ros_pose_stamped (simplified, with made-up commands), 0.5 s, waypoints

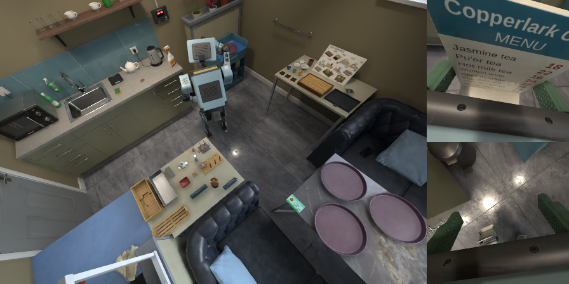R 635 -114 992, 29 -2 -96, -4 -100 1, 110. L 392 68 426, 80 13 -58, 16 -99 0, 100. Base. Camera -1471 225 2222, 50 -5 -86, -27 -96 -10
right_pose: {position: {x: 0.6348, y: -0.1138, z: 0.9917}, orientation: {x: 0.989, y: -0.020, z: 0.146, w: 0.009}}
right_gripper: {position: 0.1097}
left_pose: {position: {x: 0.3917, y: 0.0677, z: 0.4258}, orientation: {x: -0.887, y: -0.071, z: -0.456, w: 0.035}}
left_gripper: {position: 0.0996}
base: {forward: 0.0000, left: 0.0000, turn_left: 0.000}

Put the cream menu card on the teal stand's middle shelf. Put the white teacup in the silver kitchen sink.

right_pose: {position: {x: 0.6337, y: -0.1139, z: 0.9925}, orientation: {x: 0.989, y: -0.020, z: 0.146, w: 0.009}}
left_pose: {position: {x: 0.3910, y: 0.0676, z: 0.4264}, orientation: {x: -0.886, y: -0.070, z: -0.456, w: 0.035}}
left_gripper: {position: 0.0947}
base: {forward: 0.0483, left: -0.0768, turn_left: -0.250}
